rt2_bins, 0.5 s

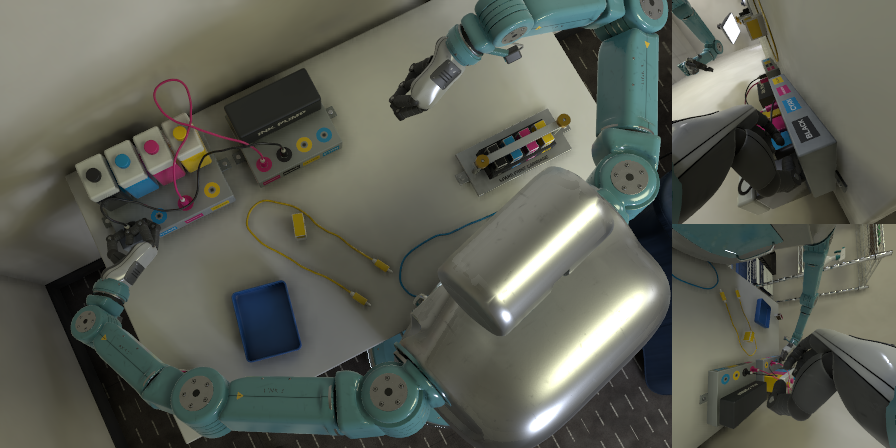R 441 -110 290, 54 22 -81, -34 94 3, 10, tips 17 29 106, 17 65 108, 6 44 74. L 647 395 58, 88 -27 -40, 26 96 -9, 11, tips 17 -28 106, 17 -65 108, 6 -43 71. Base. Camera 184 260 1407, 14 -12 -98, -67 -74 0

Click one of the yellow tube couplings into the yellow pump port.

0 93 178 95 104 195 120 226 128 128 128 128 128 128 128 128 128 105 135 140 128 128 128 226 128 128 128 128 128 128 128 128 129 128 128 128
